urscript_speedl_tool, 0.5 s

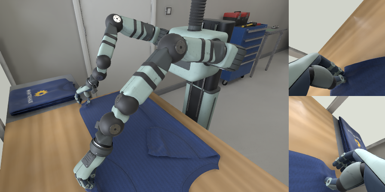R -331 487 728, -7 100 1, -99 -7 8, 32, tips 13 19 104, 17 62 105, 4 65 105, -10 66 102. L -170 480 283, 0 100 -1, 72 1 69, 0, tips 13 -31 105, 18 -42 105, 4 -39 106, -11 -38 102. Base. Camera 517, 0 52 85, 100 0 0

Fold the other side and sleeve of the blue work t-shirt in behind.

speedl(in_tool([0.000, -0.008, 0.032, 0.02, 0.00, 0.00]), a=5) # right
rq_move(136) # right
set_thumb([-0.001, -0.014, 0.002]) # right
set_index([0.001, 0.007, 0.001]) # right
set_middle([0.000, 0.000, 0.000]) # right
set_ring([0.000, 0.000, 0.000]) # right
speedl(in_tool([0.000, 0.000, 0.000, 0.00, 0.00, 0.00]), a=5) # left
rq_move(255) # left
set_thumb([0.000, 0.000, 0.000]) # left
set_index([0.000, 0.000, 0.000]) # left
set_middle([0.000, 0.000, 0.000]) # left
set_ring([0.000, 0.000, 0.000]) # left
set_base([0.000, 0.000, 0.000])
